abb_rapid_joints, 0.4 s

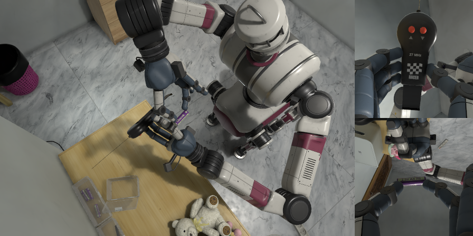R joints 159 11 111 57 123 97 45, 636 49 448, 3 56 -83, -94 -28 -22, 29, tips 0 -26 145, 23 84 143, 0 21 147, -23 84 143. L joints 98 39 124 113 65 -9 11, 689 -2 357, 34 -79 52, -22 47 86, 33, tips 0 26 145, 23 -24 147, 0 -24 147, -23 -24 147. Torso joints 22. Camera 781 244 973, -23 -31 -92, -80 59 0
T_ROB_R: MoveAbsJ [159.3,10.6,110.6,57.5,123.5,96.8,45.3], vmax, fine, tool0;
T_ROB_R: g_MoveTo 29.2;
T_ROB_R: Set_thumb [0.0,-25.7,145.0];
T_ROB_R: Set_index [23.0,84.1,143.1];
T_ROB_R: Set_middle [0.0,21.2,146.7];
T_ROB_R: Set_ring [-23.0,84.1,143.1];
T_ROB_L: MoveAbsJ [98.3,39.0,124.0,113.0,64.7,-9.3,10.6], vmax, fine, tool0;
T_ROB_L: g_MoveTo 32.5;
T_ROB_L: Set_thumb [0.0,26.1,144.5];
T_ROB_L: Set_index [23.0,-24.4,146.7];
T_ROB_L: Set_middle [0.0,-24.1,146.7];
T_ROB_L: Set_ring [-23.0,-23.9,146.7];
Set_torso [22.1];

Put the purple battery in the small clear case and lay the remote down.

T_ROB_R: MoveAbsJ [160.2,10.6,110.6,54.5,122.0,98.8,39.3], vmax, fine, tool0;
T_ROB_R: g_MoveTo 14.5;
T_ROB_R: Set_thumb [0.0,5.9,130.2];
T_ROB_R: Set_index [23.0,88.9,139.4];
T_ROB_R: Set_middle [0.0,-22.1,120.5];
T_ROB_R: Set_ring [-23.0,88.9,139.4];
T_ROB_L: MoveAbsJ [125.7,39.5,99.6,107.7,80.5,10.0,8.1], vmax, fine, tool0;
T_ROB_L: g_MoveTo 17.6;
T_ROB_L: Set_thumb [0.0,-5.8,129.9];
T_ROB_L: Set_index [23.0,-5.9,140.7];
T_ROB_L: Set_middle [0.0,-5.7,140.8];
T_ROB_L: Set_ring [-23.0,-5.4,140.8];
